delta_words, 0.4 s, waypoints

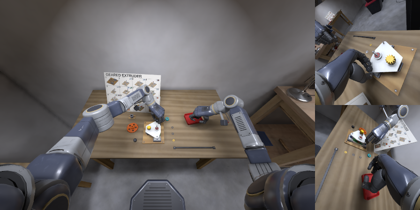R 249 606 369, -1 100 0, -94 -1 33, 11, tips 17 28 106, 17 66 108, 7 44 74, -10 40 66, -22 39 60. L -2 665 414, 0 100 0, -83 0 56, 21, tips 15 -28 124, 24 -64 125, 6 -64 125, -10 -40 66, -21 -39 59. Base. Head 0 50. Camera 734, 0 77 64, 100 0 0

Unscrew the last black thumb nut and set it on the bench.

R right 0 close 1t500500500i500500500m500500500r500500500l500500500 L right 2 up 2 near 2 ccw 18 close 16t501494499i499504499m501502500r500500499l500500499 B500500500
